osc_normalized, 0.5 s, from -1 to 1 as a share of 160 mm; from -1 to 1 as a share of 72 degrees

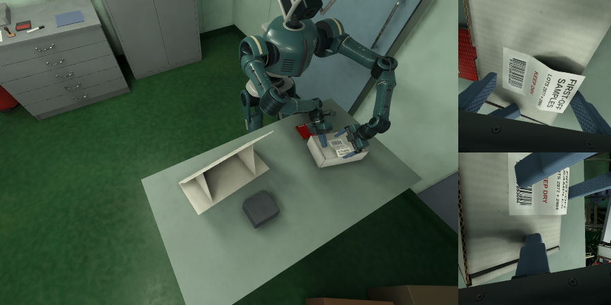R 474 0 90, 69 9 -72, 71 10 69, 0. L 517 69 98, -25 -21 -94, 95 -22 -21, 106. Base. Camera 868 -707 988, -50 23 -83, 41 91 1

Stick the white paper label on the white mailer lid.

[0.000, 0.000, 0.000, 0.000, 0.000, 0.000, 1.00, -0.024, 0.006, 0.036, 0.000, 0.000, 0.000, -0.92, 0.000, 0.000, 0.000]
